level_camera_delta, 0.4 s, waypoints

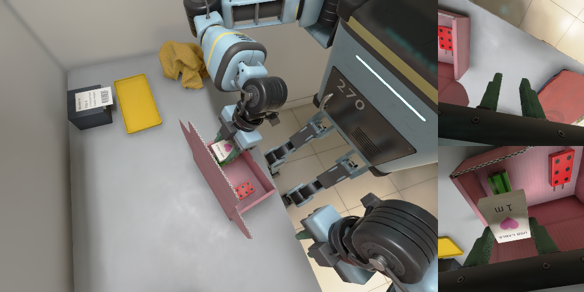R 41 518 230, -32 93 -17, 47 0 -88, 54. L 212 466 -9, -7 100 -5, 52 0 -85, 29. Base. Camera 646, 5 91 42, 100 -5 0

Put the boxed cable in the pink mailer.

R521553453500493498497 L500500500 B500500500
